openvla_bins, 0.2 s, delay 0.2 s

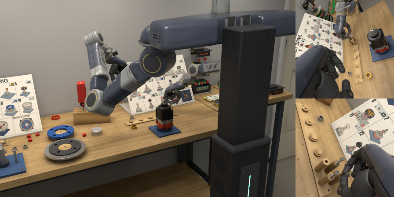R 129 30 1832, -6 92 38, -94 -18 29, 0, tips 18 37 106, 19 53 108, 6 43 73, -10 40 65, -22 39 58. L -128 -80 1537, 3 93 36, -73 27 -63, 7, tips 17 -32 106, 18 -63 108, 7 -44 74, -10 -40 66, -22 -40 59. Base. Camera 743, -2 -93 -36

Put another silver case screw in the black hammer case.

128 126 127 128 128 128 0 128 128 128 128 128 128 128 128 127 128 128 127 128 128 127 128 128 128 128 128 128 18 128 128 128 128 128 128 128 128 128 128 128 128 128 128 128 128 128 128
